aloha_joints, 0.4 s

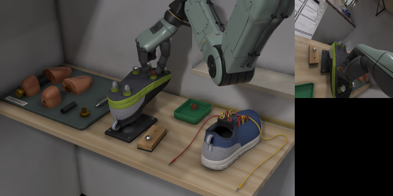R joints 46 29 80 39 -102 -91, 565 -316 976, 14 -10 -98, 60 80 1, 4, tips 21 39 149, 22 71 151, 8 54 76, -14 51 67. Torso joints 754. Camera -183 850 1647, 48 -73 -49, -85 -53 -4
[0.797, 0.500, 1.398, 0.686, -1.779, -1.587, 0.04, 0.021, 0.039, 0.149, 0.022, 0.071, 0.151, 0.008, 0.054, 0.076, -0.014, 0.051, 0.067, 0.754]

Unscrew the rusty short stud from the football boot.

[0.774, 0.384, 1.591, 0.562, -1.601, -1.157, 0.06, 0.021, 0.037, 0.149, 0.022, 0.073, 0.150, 0.008, 0.054, 0.076, -0.014, 0.051, 0.067, 0.754]
